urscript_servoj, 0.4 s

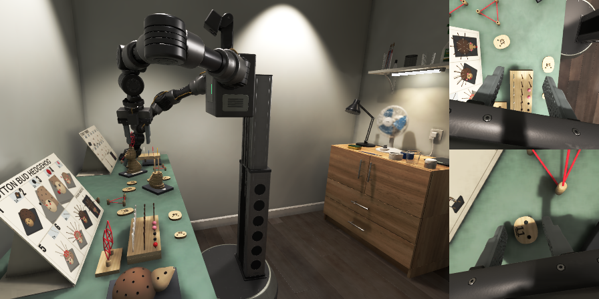R joints 70 32 -123 58 -36 -20 -18, 627 -459 29, 36 -31 -88, -64 -76 0, 52. L joints 99 53 -99 122 -73 10 -115, 439 276 321, -2 -24 -97, -100 9 0, 58. Torso joints 875. Base. Camera 297 1176 480, -20 -96 -22, -98 20 2
servoj([1.2266, 0.5664, -2.1504, 1.0113, -0.6273, -0.3560, -0.3065]) # right
rq_move(135) # right
servoj([1.7239, 0.9273, -1.7267, 2.1309, -1.2709, 0.1678, -2.0065]) # left
rq_move(121) # left
set_torso([0.875])
set_base([0.000, 0.000, 0.0000])

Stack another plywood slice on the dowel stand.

servoj([1.1891, 0.5455, -2.1499, 0.9504, -0.5891, -0.3361, -0.3230]) # right
rq_move(199) # right
servoj([1.7235, 0.9251, -1.7271, 2.1272, -1.2709, 0.1684, -2.0080]) # left
set_base([0.000, 0.000, 0.0002])
